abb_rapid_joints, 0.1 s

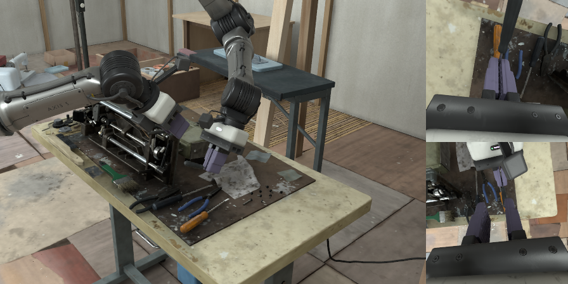R joints 17 13 -52 107 46 -71 144, 352 80 274, -1 68 -74, 100 2 0, 24. L joints 10 40 -48 99 61 -57 -56, 359 175 148, 2 -51 -86, -100 -4 0, 3. Torso joints 630. Camera 1044 -419 640, -68 59 -43, 65 76 1
T_ROB_R: MoveAbsJ [16.7,13.3,-51.7,106.9,46.1,-70.8,144.1], vmax, fine, tool0;
T_ROB_R: g_MoveTo 24.5;
T_ROB_L: MoveAbsJ [10.5,40.5,-47.8,98.9,61.0,-56.9,-55.5], vmax, fine, tool0;
T_ROB_L: g_MoveTo 2.6;
Set_torso [630.2];

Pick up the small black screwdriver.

T_ROB_R: MoveAbsJ [16.4,12.5,-52.1,105.7,45.5,-70.0,143.7], vmax, fine, tool0;
T_ROB_L: MoveAbsJ [8.0,42.6,-44.7,99.6,73.8,-52.9,-65.1], vmax, fine, tool0;
T_ROB_L: g_MoveTo 0.0;
